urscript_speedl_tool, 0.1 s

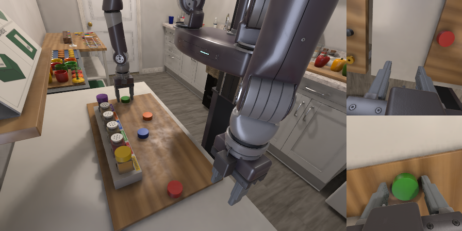R -229 466 814, 0 100 0, 88 0 47, 63. L 141 332 217, 0 100 0, -47 0 88, 47. Base. Camera 495, 4 57 82, 100 -7 0

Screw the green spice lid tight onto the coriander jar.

speedl(in_tool([-0.005, 0.001, 0.000, 0.00, 0.00, 0.00]), a=5) # right
rq_move(144) # right
speedl(in_tool([0.000, 0.000, 0.000, 0.00, 0.00, 0.00]), a=5) # left
rq_move(128) # left
set_base([0.000, 0.000, 0.00])
